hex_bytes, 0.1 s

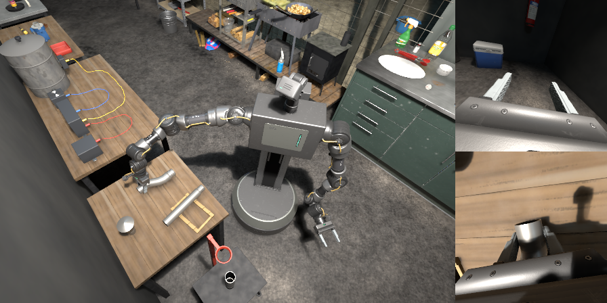R -512 1338 717, -11 97 -21, -74 6 67, 47. L 633 1525 450, 32 12 -94, -95 0 -32, 78. Base. Camera 2109, 0 80 60, 100 0 0

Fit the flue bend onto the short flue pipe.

82A7F676C800800800A888008008008008008004A4800800800
